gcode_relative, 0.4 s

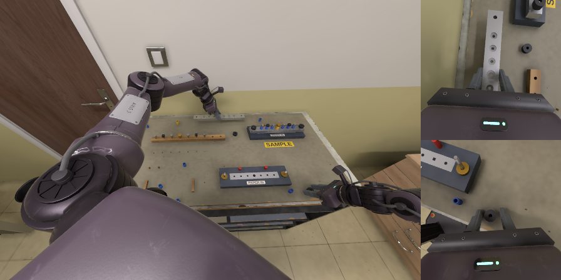R 551 -168 29, 22 45 -87, 90 -44 0, 41. L 679 388 72, 31 -39 -87, -78 -62 0, 36. Base. Head 36 50. Camera 123 47 624, 52 38 -77, 59 -81 0

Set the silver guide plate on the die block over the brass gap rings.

T1 G91 G1 X-0.9 Y0.1 Z0.6
T2 G91 G1 X-54.4 Y-82.6 Z39.0 A0.0 B0.0 C0.0 S25.8
